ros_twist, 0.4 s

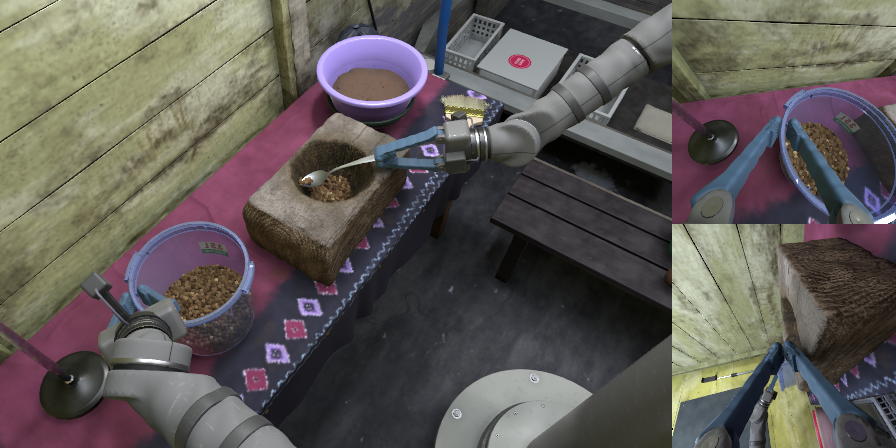R 584 -164 148, 85 50 -17, -15 -9 -98, 0. L 763 298 159, 70 -35 -61, -45 -89 0, 9. Camera 306 434 850, 31 -49 -81, -85 -52 -2

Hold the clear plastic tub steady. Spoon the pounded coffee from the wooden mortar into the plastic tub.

right_twist: {linear: {x: -0.021, y: -0.013, z: 0.028}, angular: {x: 0.24, y: -0.34, z: 0.00}}
right_gripper: {position: 0.000}
left_twist: {linear: {x: 0.000, y: 0.000, z: 0.000}, angular: {x: 0.00, y: 0.00, z: 0.00}}
left_gripper: {position: 0.000}
